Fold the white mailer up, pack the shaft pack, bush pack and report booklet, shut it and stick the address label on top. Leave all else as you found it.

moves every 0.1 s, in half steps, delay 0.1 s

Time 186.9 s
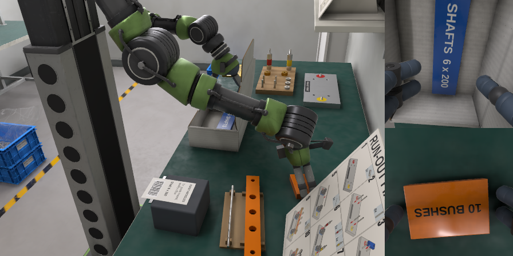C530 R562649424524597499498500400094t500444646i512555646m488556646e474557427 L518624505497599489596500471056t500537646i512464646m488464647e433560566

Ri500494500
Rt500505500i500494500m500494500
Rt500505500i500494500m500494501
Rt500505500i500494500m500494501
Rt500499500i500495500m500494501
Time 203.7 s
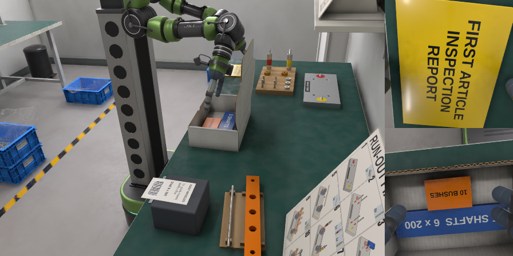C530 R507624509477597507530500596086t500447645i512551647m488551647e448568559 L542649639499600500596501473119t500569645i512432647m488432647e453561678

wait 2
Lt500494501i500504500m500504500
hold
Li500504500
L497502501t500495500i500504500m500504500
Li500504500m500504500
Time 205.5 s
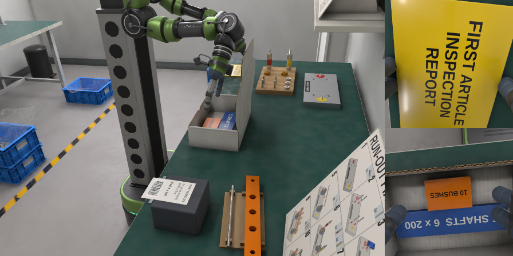C530 R507624509477597507530500596086t500447645i512551647m488551647e448568559 L542650639499600500596501473101t500559645i512441646m488440646e453561677

Li500508501m500507501
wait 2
R462498511 L499480502
R432498521 L497456501
R435498520 L498426499
R464498513 L498406499
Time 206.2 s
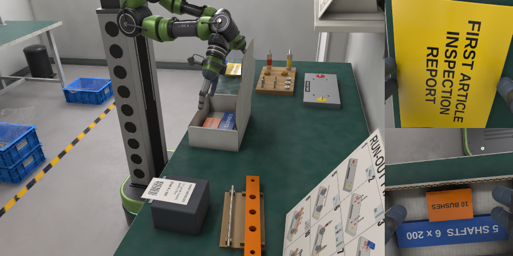C530 R500624511477597507530500596086t500447645i512551647m488551647e443568562 L542646639499600501596501473100t500558645i512441646m488441647e452561678

L508392491
R497500501 L524392477501500503500
L553408453501504503500
L579426431500506500500
L592438418
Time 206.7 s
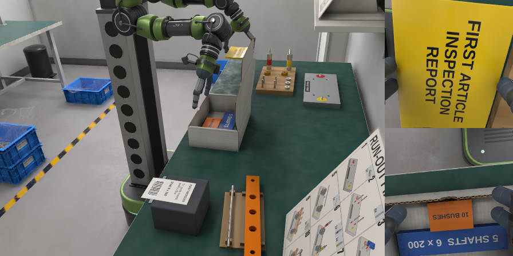C530 R497624512477597507530500596086t500447645i512551647m488551647e439567564 L550623633499600501596501471099t500558645i512441646m488441647e457563677

L588442421
L559458445500502500500
L527478472
hold
hold
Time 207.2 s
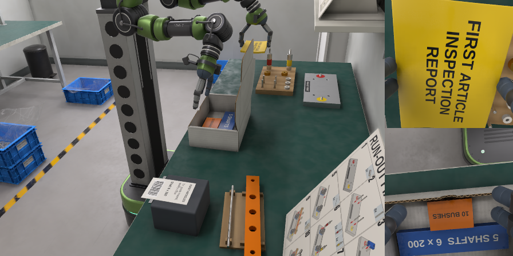C530 R498624512477597507529500596086t500447645i512551647m488551647e439567564 L562615622499600501595502470099t500558645i512441646m488441647e472567671

hold
hold
B499496500
B497488500
B494479500
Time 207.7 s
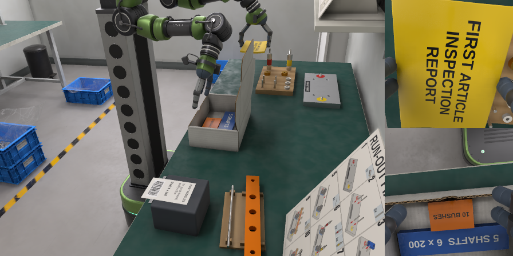C530 R497624511477597507530500596086t500447645i512551647m488551647e439567564 L561615621499600500595501470099t500558645i512441646m488441647e471567670

B492471500
B490463500
B488456500
B486451500
B485446500
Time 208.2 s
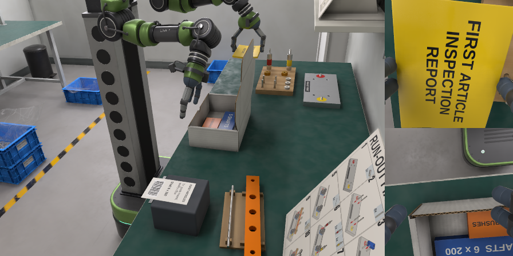C530 R486624494477597507530500596086t500447645i512551647m488551647e429567549 L550615604499600501595501470099t500558645i512441646m488441647e462567656

B484442500
B483438500
B482436500
B482435500
B482436499
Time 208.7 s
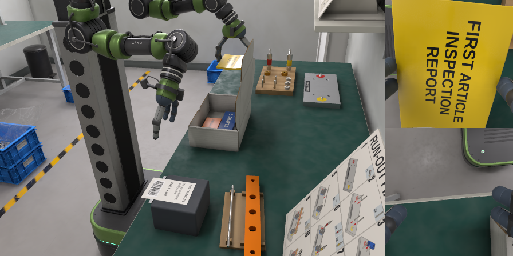C530 R467624465477597507529500596086t500447645i512551647m488551647e410567520 L531615575499600501595501470099t500558645i512441646m488441647e443567627

B483437499
B483439500
B484442500
B485447500
B487453500
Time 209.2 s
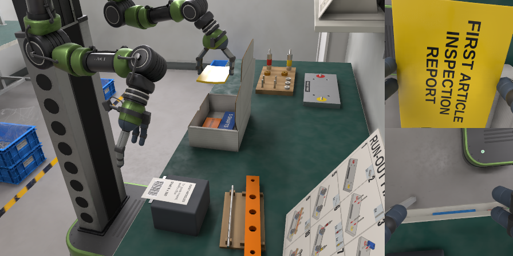C530 R448624435477597507530500595086t500447645i512551647m488551647e391567490 L512615545499600501595501469099t500558645i512441646m488441647e424567597

B489459500
B491466500
B493473500
B495481500
B497490500
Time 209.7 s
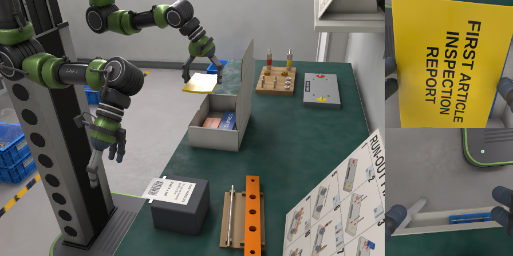C530 R437624418477597507530500595086t500447645i512551647m488551647e379567472 L501615528499600501595501469099t500558645i512441646m488441647e412567578

hold
hold
hold
hold
hold
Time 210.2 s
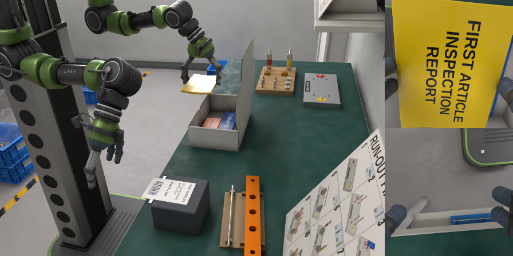C530 R436624418477597507530500596086t500447645i512551647m488551647e378567470 L500615527499600501595501470099t500558645i512441646m488441647e410567576

hold
L526516459
L556536422498500499500
L578550391
L578550388500498500500
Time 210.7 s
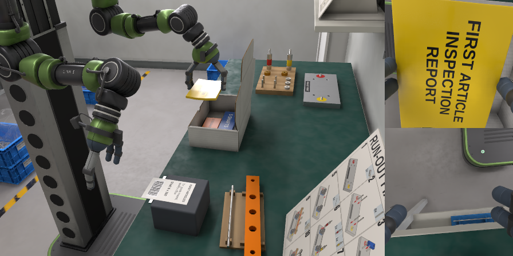C530 R436624417477597507530500595086t500447645i512551647m488551647e378567469 L506619519499600500595501469099t500558645i512441646m488441647e416568573

L553534420
hold
L502502489
hold
hold
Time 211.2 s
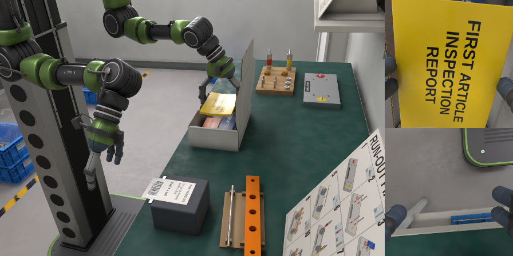C530 R436624417477597507530500596086t500447645i512551647m488551647e377567470 L515625506499600501596502470099t500558645i512441646m488441647e430568563

hold
hold
R502500501 L502500501
hold
R499500502
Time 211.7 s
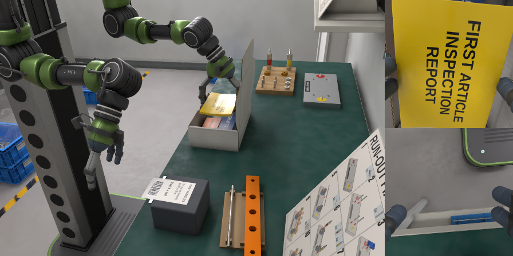C530 R436624417477597507530500595086t500447645i512551647m488551647e378567469 L515625506499600501595501470099t500558645i512441646m488441647e430568563

hold
L499498502
hold
hold
L503522502
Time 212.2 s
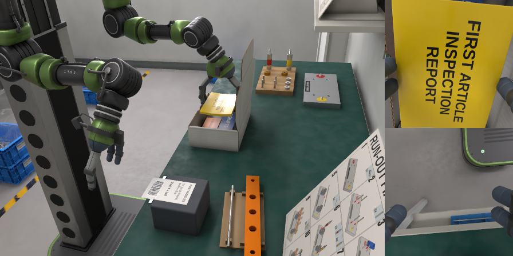C530 R436624417477597507530500595086t500447645i512551647m488551647e378567469 L515625506499600501595501470099t500558645i512441646m488441647e430568563

L505544503
L504560505
L501562503
L499562502
L497558501
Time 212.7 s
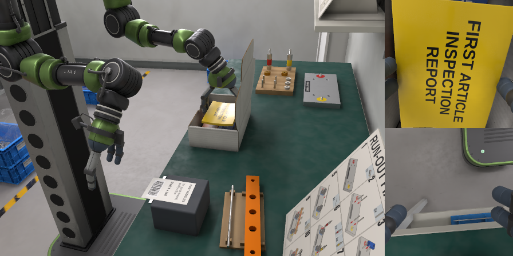C530 R436624417477597507530500596086t500447645i512551647m488551647e378567469 L516637506499600501596501470099t500558645i512441646m488441647e431568562

L497546501
L497534501
L499518502
L499508502
hold
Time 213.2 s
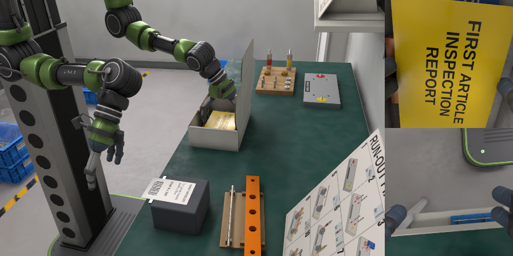C530 R436624417477597507530500596086t500447645i512551647m488551647e378567469 L516644506499600501595501470100t500558645i512441646m488441646e433568562

hold
hold
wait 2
R496498502
hold
hold
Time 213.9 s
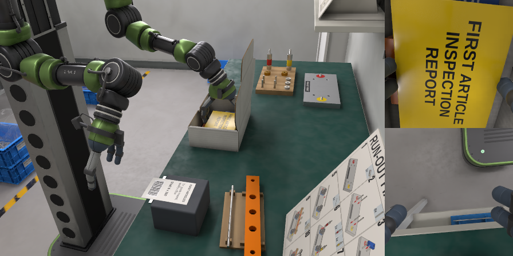C530 R436624417477597507530500596086t500447645i512551647m488551647e378567469 L516644506499600501595501470100t500558645i512441646m488441646e433568562

R499498502
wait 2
Lt500496501i500504501m500503501
Lt500501500i500500501m500500501
Lt500501500i500498500m500499500
Lt500503500i500497500m500497500
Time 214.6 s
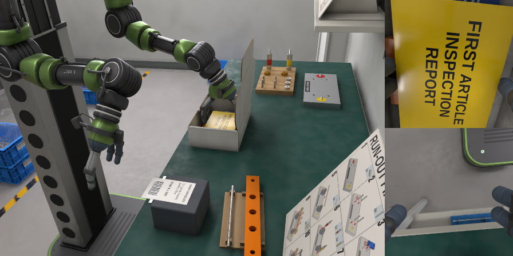C530 R436624417477597507530500596086t500447645i512551647m488551647e377567470 L516645506499600501595501470102t500559645i512440647m488440647e433568562

Lt500504500i500496500m500496500
Lt500507500i500495500m500495500
Lt500504500i500498500m500498500
hold
Lm500501500
Lt500499501i500501500m500501500
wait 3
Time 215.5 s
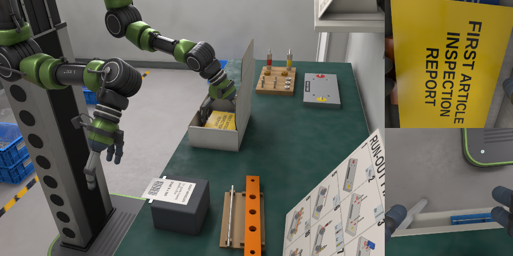C530 R436624417477597507530500596086t500447645i512551647m488551647e377567470 L516644506499600501595501470111t500565646i512436647m488436647e433568562

hold
L497498501
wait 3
R519498503503514488500t500508500i500492500m500492500 L498454503t500492500i500508500m500508500
R542498505508526477500t500512500i500488500m500488500 L500412504t500489500i500512500m500512500
R562496506509538468500t500512500i500488500m500488500 L497388508498496503500t500489500i500512500m500512500
R570496506511542464500t500502500i500499500m500499500 L495396511498488511500t500489500i500512500m500512500
R575492505508546460500t500504500i500497500m500497500 L495422518499478521500t500489500i500512500m500512500
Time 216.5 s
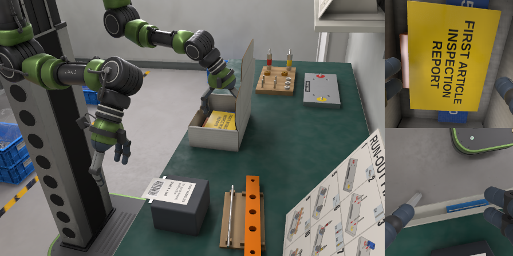C530 R442624418489599513541493591067t500457646i512542647m488542647e380568469 L516633507499600500596501471092t500555646i512446647m488446647e431568563

R581490504508550458500t500503500i500497500m500497500 L494448525499468528500t500489500i500511500m500511500
R588486503506554454500t500505500i500495500m500495500 L492464531496462536500t500498500i500502500m500502500
R593482502505558451500t500504500i500495500m500495500 L492468535496458540500t500494500i500505500m500505500
R595480503504562448500t500504500i500497500m500497500 L492466540493456545500t500500499i500501500m500501500
R596480506505566447500t500501500 L493466545490454550500t500495500i500504500m500504500
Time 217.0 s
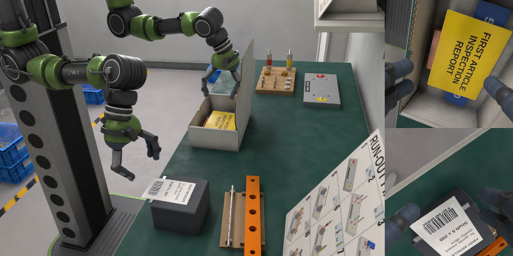C530 R462622419527595515567470568058t500462646i512538647m488537647e384568466 L514620512478597495597522494071t500545646i512457647m488457647e435568561

R596480509508570446500 L496466554483454553500t500499500i500501500m500501500
R594480512515572446500 L503466563475452555500t500496500i500503500m500503500
R593482514525572449500 L512468574465448551500t500500499i500501500m500501500
R587486515535572451500 L522468580457442546500t500501500i500500499
R583488515546572458500 L531470586453436534500t500501500i500499500m500499500
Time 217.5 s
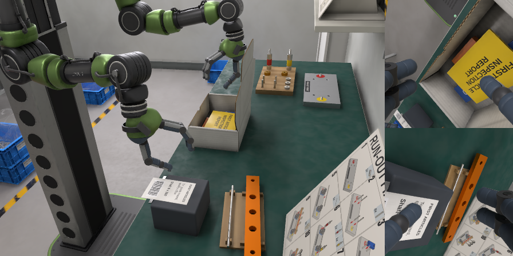C530 R485618420565576497574437525055t500463646i512536647m488536647e384568466 L514613523449579467578559520063t500540645i512460647m488460647e445566562

R579486514553568460500 L539472584455428523500
R576482515559566466500 L547474579459422512500
R574476514564564470500 L554478572464420508500
R574466518566562473500 L563480561466418505500
R572458524566564478500 L574486551466418505500
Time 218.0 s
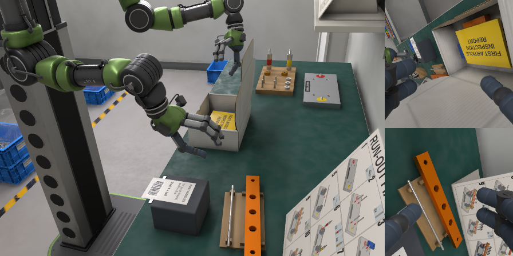C530 R505613423580558483546423455055t500463646i512536647m488536647e392568462 L525606542474549417549581532065t500542645i512459647m488460647e445566571

R569448534566566485500 L583490541464418505500
R567442544565566494500 L590496533461420509500
R562440551566564504500 L590502522460420515500
R557442555568562512500 L588506511462422523500
R553446555570558520500 L578510497468426536500
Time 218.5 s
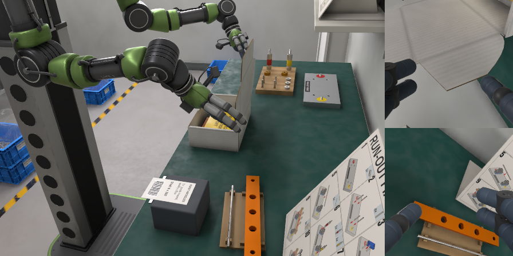C530 R519603431574562474510451413055t500463646i512536647m488536647e399568460 L543604549523525406525592531065t500542645i512459647m488460647e443566573

R548448552573554527500 L570512487474432545500
R542450550575546531500 L559510478483442553500
R535452550577540532500 L551508475489450555500
R526454552578536530500 L540504478497458557500
R519456552577532528500 L533502481501466555500
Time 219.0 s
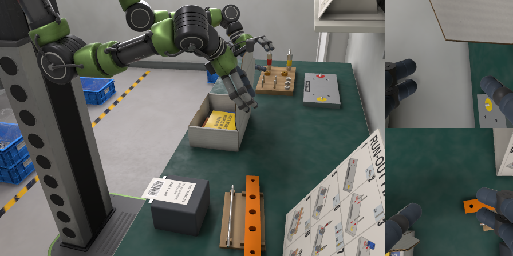C530 R530592443550586490476502403055t500463646i512536647m488536647e416565455 L560606547559524423480597515065t500542645i512459647m488460647e446566572

R510460556574530525500 L526498486506472551500
R502464556570526523500 L519500488507476545500
R496472559567524521500 L511498493507484530500
R491476558564524519500
R487480558560524517500
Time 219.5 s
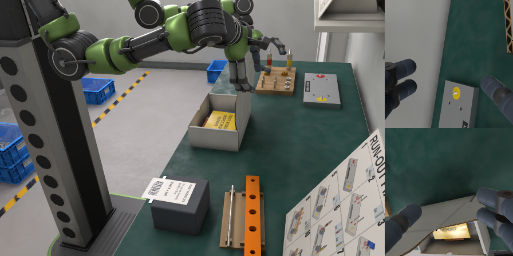C530 R532584456535589530451545425055t500463646i512536647m488536647e424562452 L566608544561548437444583509065t500542645i512459647m488460647e455563570

R483484558559522516500
R481488552554522515500
R481490549551520516500
R481490545549520517500
R483494541545518514500
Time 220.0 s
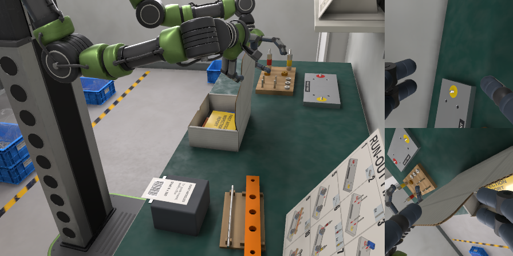C530 R529581469532573561433563459055t500463646i512536647m488536647e418564454 L566607544560550438443581509065t500542645i512459647m488460647e456563570

R489512540537516512500
R494534539526512507500
R501552539516506505500
R506560535504502500500
R508548524496494491500
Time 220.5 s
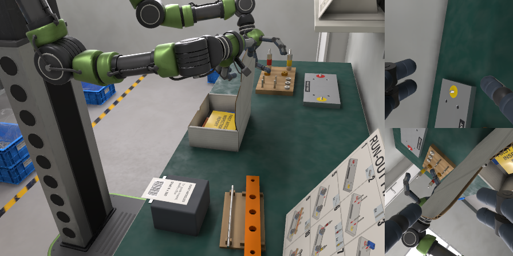C530 R528586480533558575425564484055t500463646i512536647m488536647e412566457 L566607544560550438443581509065t500542645i512459647m488460647e456563570

R506530513491486480500
R501512506488478471500
R497502501487476468500
R497498498491482477500
hold
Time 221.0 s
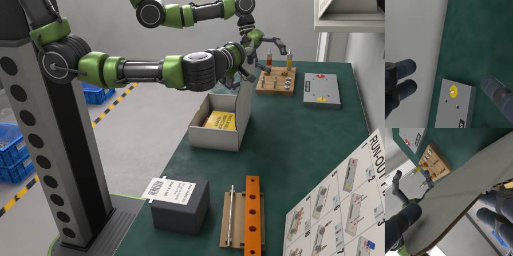C530 R529591482534558575437573472055t500463646i512536647m488536647e415565456 L566608544560550438443581509065t500542645i512459647m488460647e456563570

R497498501
hold
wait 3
R497498498
hold
hold
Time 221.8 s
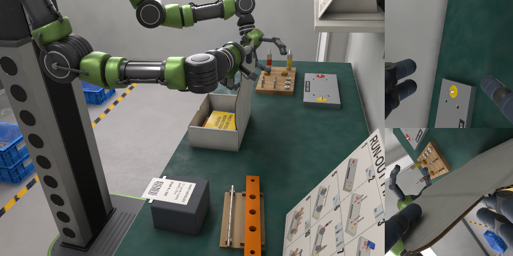C530 R529591482533558575442575468055t500463646i512536647m488536647e416565456 L566608544560550438443581509065t500542645i512459647m488460647e456563570

hold
R489500502495496485500
R481502504489492472500
R472502506486490463500 L497498498
R472504506484490462500
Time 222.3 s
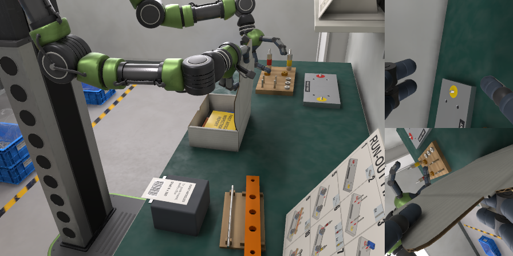C530 R527591482537557573450579464056t500463646i512536647m488536647e415565456 L566608544560550438443581509065t500542645i512459647m488460647e456563570

R472506506482488460500t500501500i500499500
R473506505482488460500
R473510505482486460500
R476510504481486459500
R479514503481486459500t500502500
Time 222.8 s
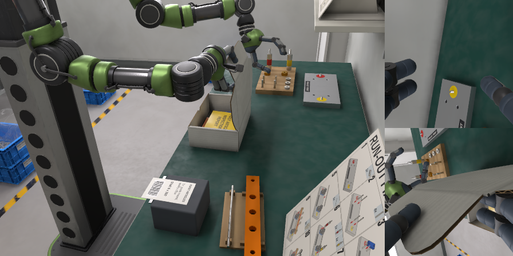C530 R521593484547554570478584451056t500462646i512535647m488536647e409567458 L566607544560550438443581509065t500542645i512459647m488460647e456563570

R479516503479486458500
R482522503478484460500t500503500
R485526502477482462500i500502500
R489536502479482466500i500504501
R493548500480484471500t500504499i500506501
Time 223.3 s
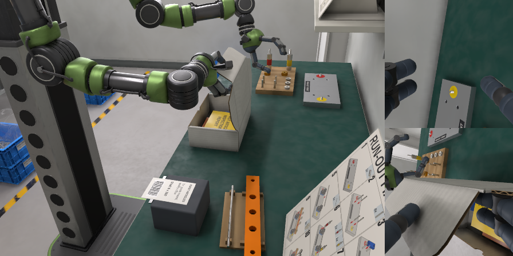C530 R518597485555549568508578437054t500461646i512531645m488536647e406567458 L566607543560550438443581509065t500542645i512459647m488460647e456563570

R501556498485488479500t500505499i500508501
R507558497491494485500t500506499
R507544497494498491500t500507499i500508501
Ri500508501
Rt500507500i500507501
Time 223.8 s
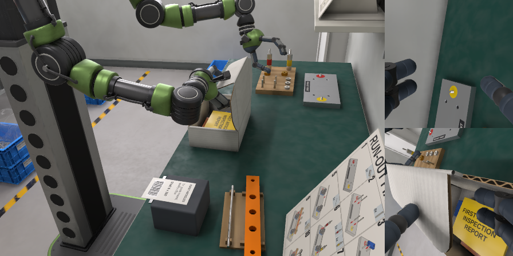C530 R518606484558546567522571433056t500462645i512535647m488536647e410566457 L566608543560550438443581509065t500542645i512459647m488460647e456563570

hold
hold
hold
hold
R485484483501500506500t500499500i500509500m500505500
R471462467504502509500t500498500
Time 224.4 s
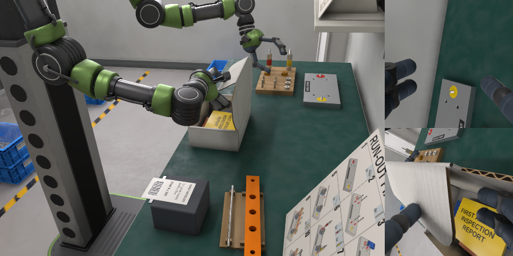C530 R518607484558547567522570432055t500464646i512537647m488536647e411566457 L566607544560550438443581509065t500542645i512459647m488460647e456563570

R460442447508504514500t500498500i500504500
R457432433510506518500t500499500i500498500
R458426421512508519500t500499500
R464426415508510517500i500497500
R478442427493506500500t500498500
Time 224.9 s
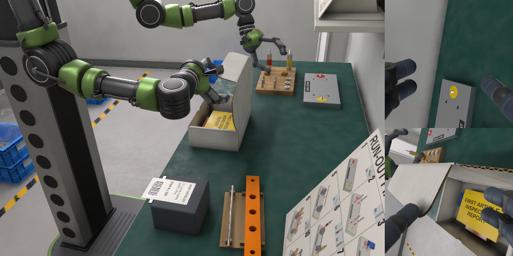C530 R510593471555549568511576436063t500461646i512542647m488540647e403568457 L566607543560550438443581509065t500542645i512459647m488460647e456563570

R494462442476500482500
R510480454458496466500
R522488455447496457500t500499500
R533494455437498453500
R542500456432498450500
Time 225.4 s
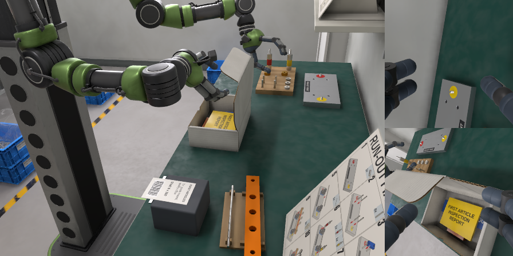C530 R511587459563553557521559422065t500459646i512541647m488540647e403567456 L566608543560550438443581509065t500542645i512459647m488460647e456563570

R548504454427498447500 L497498501
R546508453427494447500
R544514452428484450500
R543520454428474452500
R543526461428466457500
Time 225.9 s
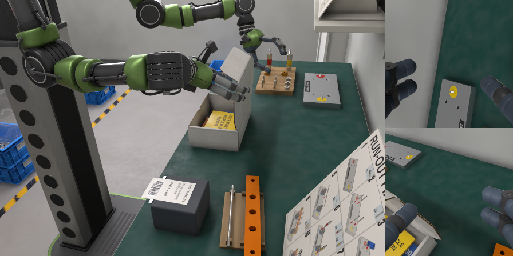C530 R521588448582548532537499407065t500459646i512541647m488541647e406567455 L566607543560550438443581509065t500542645i512459647m488460647e456563570

R541534472426464463500
R538544489424466474500
R534550503422470481500
R530552516425478488500
R525552520430484494500
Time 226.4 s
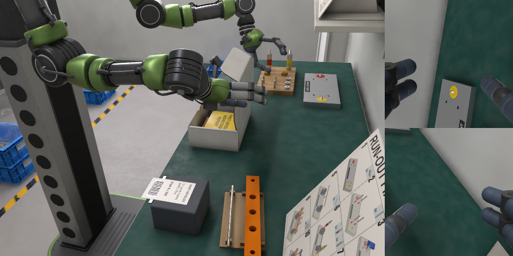C530 R531597443586543529550442436065t500459646i512541647m488541647e413565452 L566608543560550438443581509065t500542645i512459647m488460647e456563570

R521548523438488497500
R516540520447490497500
R510526514466494497500
R503512507482498498500
R499502502
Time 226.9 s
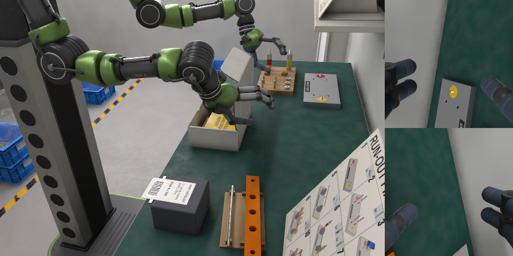C530 R536607447585549517552419473065t500459646i512541647m488541647e414565456 L566608544560550438443581509065t500542645i512459647m488460647e456563570

hold
hold
R488500516502500501500 L483500489
R478504531 L467502481502498501500
R468504536502506501500 L453504480503494499500
